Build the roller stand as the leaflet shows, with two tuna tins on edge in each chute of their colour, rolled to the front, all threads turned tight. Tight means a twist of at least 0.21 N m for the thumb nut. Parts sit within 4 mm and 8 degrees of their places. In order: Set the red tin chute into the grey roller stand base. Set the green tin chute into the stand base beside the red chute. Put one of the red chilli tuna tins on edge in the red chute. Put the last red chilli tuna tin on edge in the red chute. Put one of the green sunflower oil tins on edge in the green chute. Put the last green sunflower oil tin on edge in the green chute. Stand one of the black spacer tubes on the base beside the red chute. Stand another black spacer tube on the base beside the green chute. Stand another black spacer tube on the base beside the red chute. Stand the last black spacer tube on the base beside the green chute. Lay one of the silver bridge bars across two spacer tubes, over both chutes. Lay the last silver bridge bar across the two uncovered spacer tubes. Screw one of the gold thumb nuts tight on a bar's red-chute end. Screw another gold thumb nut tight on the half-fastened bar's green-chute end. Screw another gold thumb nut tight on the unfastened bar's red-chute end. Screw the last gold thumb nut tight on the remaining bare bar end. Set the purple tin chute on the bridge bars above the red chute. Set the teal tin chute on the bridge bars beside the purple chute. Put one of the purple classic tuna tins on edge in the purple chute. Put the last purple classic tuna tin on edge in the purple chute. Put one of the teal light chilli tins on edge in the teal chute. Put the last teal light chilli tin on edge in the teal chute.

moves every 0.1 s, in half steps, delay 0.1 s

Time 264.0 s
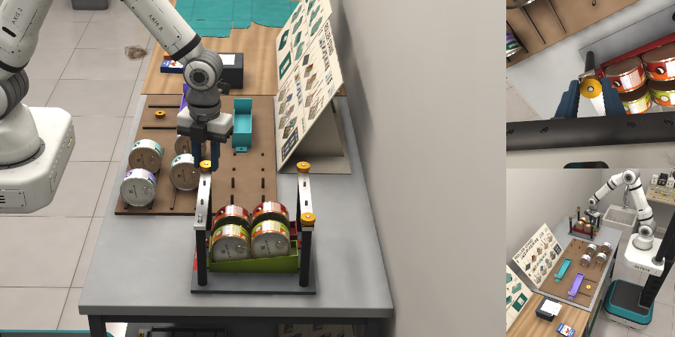C532 R468716591500600500585500447029e404592602

R500502500500608500500
R500502500500606500500
R500502500500598500511
R500502500500558500500
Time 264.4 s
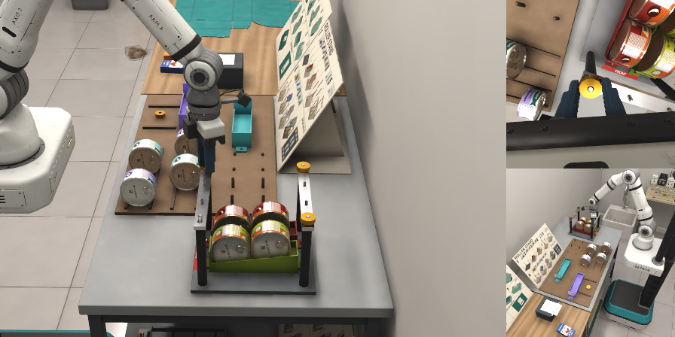C532 R468716591500600500525500403029e404592602

R500502500500512500500
R500502500500484500500
R500500500500472500500
R500498500500468500500
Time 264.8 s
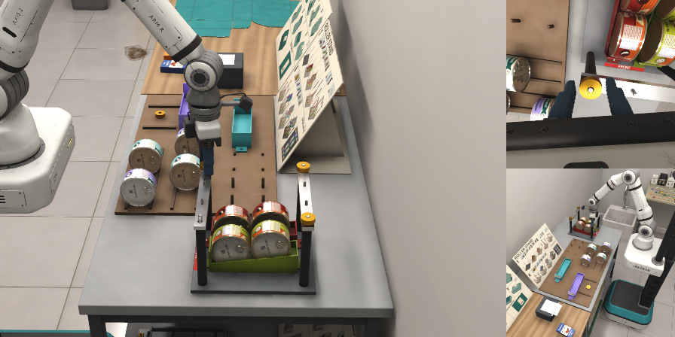C532 R468717591499600500529500404040e405592602

R500498500500468500500
R500500500500468500500
R498500500500464500500
R498500500502442500500
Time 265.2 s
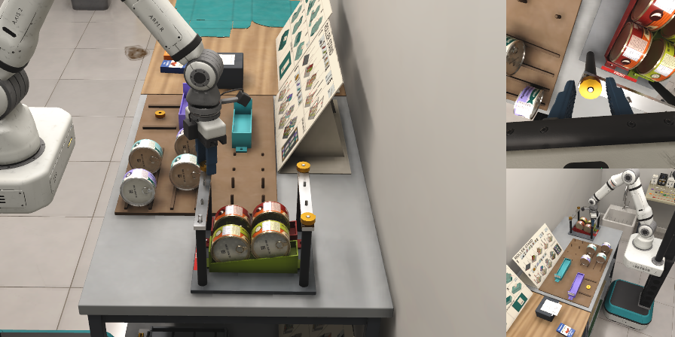C532 R468716591499600500552500415040e404592602

R500500500502418500500
R500500498500406500500
R500500500500402500500
R500498500500402500500
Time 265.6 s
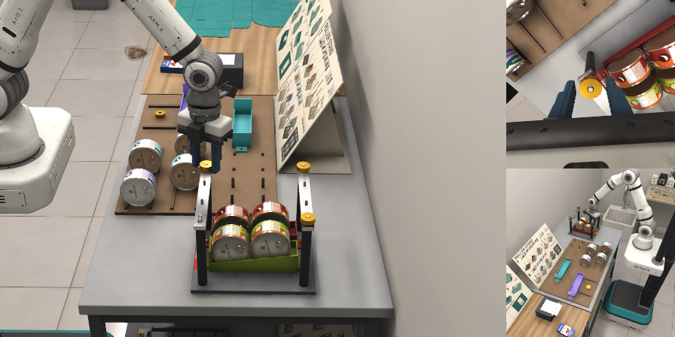C532 R468717591499600500594501465040e404592602

R500498500500404500500
R500500500500404500500
R500500500500404500500
R500500500500402500500
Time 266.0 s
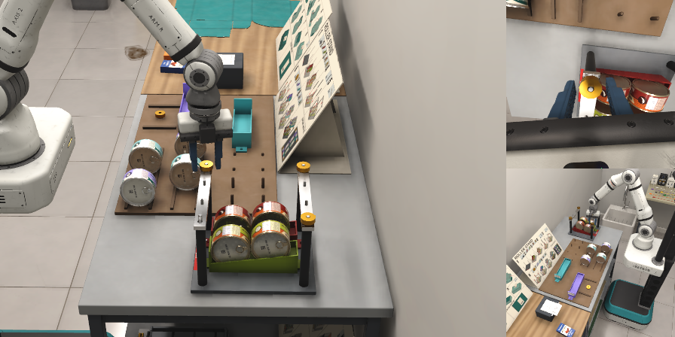C532 R468716591500600500593500536040e404592602

R500500500500402500500
R500500500500404500500
R500500500500412500483
R500500500500450500500
